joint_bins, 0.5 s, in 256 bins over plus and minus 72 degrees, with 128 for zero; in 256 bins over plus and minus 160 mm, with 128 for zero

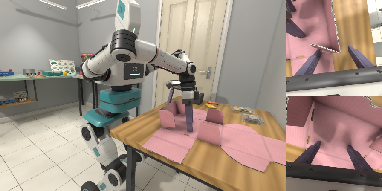R joints 112 17 -114 88 -76 69 -126, 523 -51 817, 17 4 -98, -21 98 0, 93. L joints 120 37 -120 110 -56 57 -33, 407 75 833, -6 -34 -94, -100 2 6, 95. Torso joints 211. Base. Camera 648 -676 1090, -52 82 -24, 83 55 5

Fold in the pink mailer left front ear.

128 128 128 128 128 128 128 186 124 113 132 120 129 126 135 109 128 128 128 128
